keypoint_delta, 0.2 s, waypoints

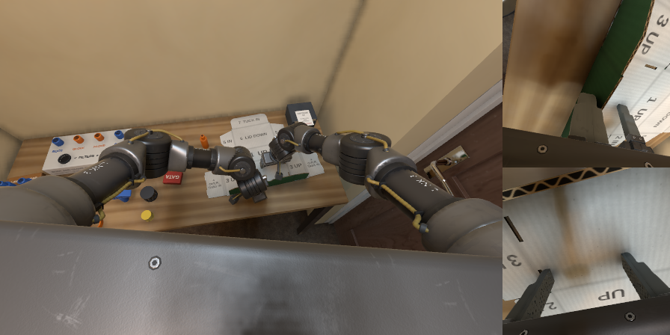R 94 817 456, -6 97 25, -97 0 -24, 88. L 25 772 325, 11 93 34, -36 -28 89, 0. Base. Head 4 62. Camera 834, 0 88 47, 100 0 0

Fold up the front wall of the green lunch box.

R501515499505500498496500495 L473508529499504491504501493 B500500500 E500500
